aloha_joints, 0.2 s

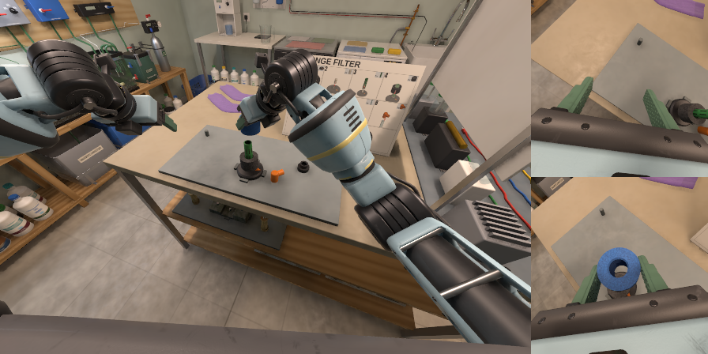R joints 93 -3 -40 80 -143 86 11, 647 70 184, 53 45 -72, 65 -76 0, 57. L joints 124 59 -84 112 -117 79 60, 595 312 192, 63 8 -77, 11 -99 -1, 80. Torso joints 395. Camera 197 4 448, 68 3 -74, 5 -100 0
[2.163, 1.032, -1.471, 1.960, -2.047, 1.386, 1.051, 0.73, 1.621, -0.044, -0.698, 1.403, -2.501, 1.506, 0.198, 0.52, 0.395]

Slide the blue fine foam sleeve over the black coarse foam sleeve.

[2.163, 1.032, -1.471, 1.959, -2.048, 1.386, 1.051, 0.73, 1.579, -0.055, -0.710, 1.483, -2.540, 1.550, 0.251, 0.46, 0.395]
